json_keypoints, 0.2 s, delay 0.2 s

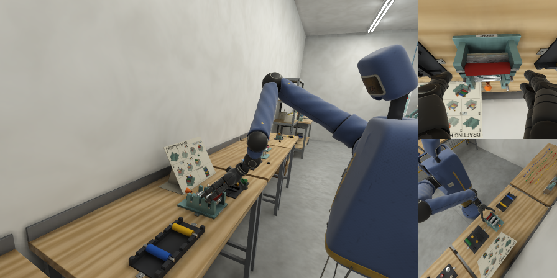R 676 73 963, 63 11 -77, -8 99 7, 152, tips 0 -88 177, 15 88 178, -15 86 179. Base. Camera 124 909 1455, 58 -79 -21, -80 -60 5
{"arm": {"points": [600.3, 60.0, 1055.6, 683.1, -12.7, 957.4, 668.9, 158.2, 969.3], "thumb": [0.0, -87.5, 177.0], "index": [15.2, 87.9, 177.6], "middle": [-15.2, 85.9, 179.2]}, "base": [0.0, 0.0, 0.000]}

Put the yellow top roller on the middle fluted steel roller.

{"arm": {"points": [612.2, 110.5, 1110.7, 703.2, 56.5, 1008.0, 641.4, 216.4, 1012.3], "thumb": [0.0, -87.7, 177.0], "index": [15.2, 86.8, 178.3], "middle": [-15.2, 86.5, 178.0]}}
